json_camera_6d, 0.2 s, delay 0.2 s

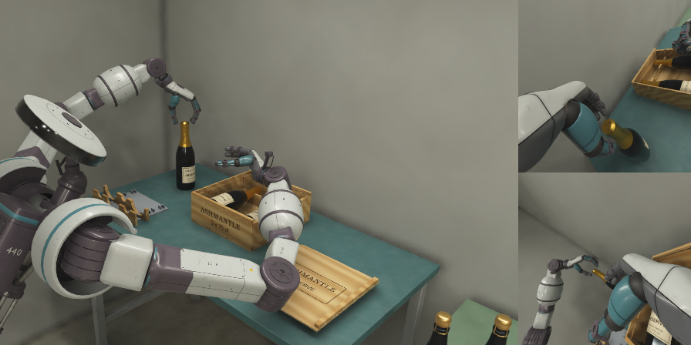R -126 -57 1824, -98 -12 18, 21 -37 90, 108, tips 21 -6 153, 30 122 155, 6 122 154. L -320 -227 2118, -4 92 38, -95 9 -30, 53, tips 22 -21 153, 30 -95 155, 6 -94 155. Base. Camera 930, 4 -92 -38
{"right": {"position": [-0.126, -0.057, 1.824], "rotation": [0.043, -0.921, -0.388, 0.208, -0.371, 0.905], "gripper": 0.108, "thumb": [0.021, -0.006, 0.153], "index": [0.030, 0.122, 0.155], "middle": [0.006, 0.122, 0.154]}, "left": {"position": [-0.320, -0.227, 2.118], "rotation": [0.307, 0.375, -0.875, -0.951, 0.087, -0.296], "gripper": 0.053, "thumb": [0.022, -0.021, 0.153], "index": [0.030, -0.095, 0.155], "middle": [0.006, -0.094, 0.155]}, "base": [0.000, 0.000, 0.000]}

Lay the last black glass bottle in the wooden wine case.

{"right": {"position": [-0.126, -0.056, 1.825], "rotation": [0.044, -0.921, -0.387, 0.208, -0.370, 0.905], "gripper": 0.108, "thumb": [0.021, -0.006, 0.153], "index": [0.030, 0.123, 0.155], "middle": [0.006, 0.122, 0.154]}, "left": {"position": [-0.322, -0.198, 2.130], "rotation": [0.307, 0.374, -0.875, -0.951, 0.087, -0.296], "gripper": 0.040, "thumb": [0.022, -0.028, 0.153], "index": [0.030, -0.089, 0.154], "middle": [0.006, -0.090, 0.154]}, "base": [0.000, 0.000, 0.000]}
